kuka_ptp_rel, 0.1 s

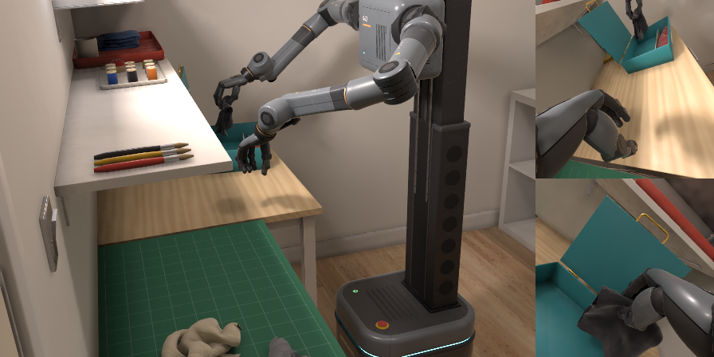R joints -12 89 -26 98 -30 -10 118, 537 -474 969, 34 -3 -94, 94 -5 34, 0, tips 18 43 121, 25 59 125, 6 59 125, -13 53 121. L joints 50 58 -70 103 75 -38 -9, 562 102 920, -1 -1 -100, -48 88 0, 35, tips 17 -21 124, 26 -72 125, 6 -72 125, -15 -73 121. Torso joints 758. Base. Camera 970 1757 1581, -24 -90 -38, -96 28 -6

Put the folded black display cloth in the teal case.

R: PTP_REL {A1 0.48, A2 -0.35, A3 -0.30, A4 -1.31, A5 0.37, A6 0.94, A7 -0.36}
R: GRIP(0.5)
L: GRIP(34.7)
